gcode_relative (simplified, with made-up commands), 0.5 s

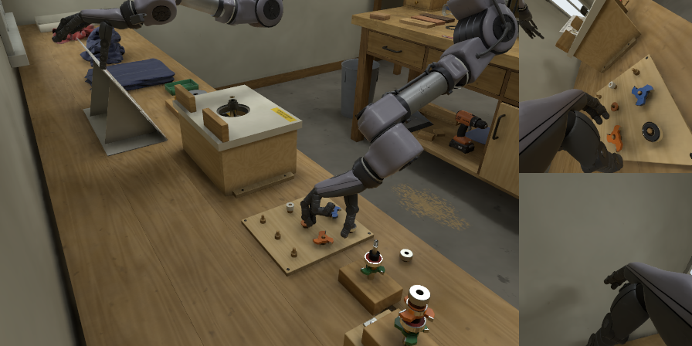R 680 -174 1189, 58 -12 -80, 66 -50 56, 96, tips 15 -12 123, 26 105 124, 5 106 125, -16 106 122, -40 102 103. L 340 380 895, 29 15 -95, -47 88 0, 60, tips 15 -9 125, 24 -85 126, 5 -84 125, -11 -40 66, -27 -38 60. Base. Camera 795 921 1463, -40 -75 -53, -87 49 -3

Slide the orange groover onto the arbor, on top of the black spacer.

T2 G91 G1 X6.4 Y3.1 Z-16.4 A-6.9 B12.6 C-0.8 S51.1
T2 M100 (thumb) -0.1 -3.3 0.0
T2 M100 (index) 0.0 5.2 0.1
T2 M100 (middle) 0.0 4.5 0.0
